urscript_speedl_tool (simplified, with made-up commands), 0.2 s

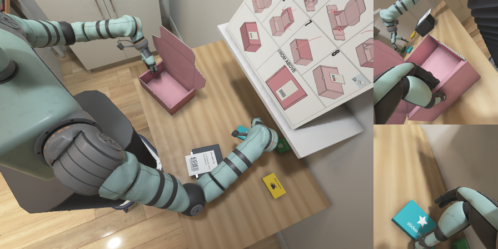R 273 713 269, 0 100 0, 46 0 89, 76, tips 12 -5 104, 18 83 105, 3 83 105. L -166 706 577, 0 100 0, -69 0 72, 4, tips 14 -32 104, 19 -48 105, 4 -48 105. Base. Camera 1506, 1 92 39, 100 -1 0

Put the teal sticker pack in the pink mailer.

right: speedl(in_tool([-0.008, -0.007, 0.119, 0.00, 0.05, 0.07]), a=5)
right: rq_move(37)
right: set_thumb([0.000, 0.022, 0.000])
right: set_index([0.002, -0.023, 0.000])
right: set_middle([0.000, -0.026, 0.000])
left: speedl(in_tool([0.000, 0.000, 0.000, 0.00, 0.00, 0.00]), a=5)
left: rq_move(255)
left: set_thumb([0.000, 0.000, 0.000])
left: set_index([0.000, 0.000, 0.000])
left: set_middle([0.000, 0.000, 0.000])
set_base([0.000, 0.000, 0.00])
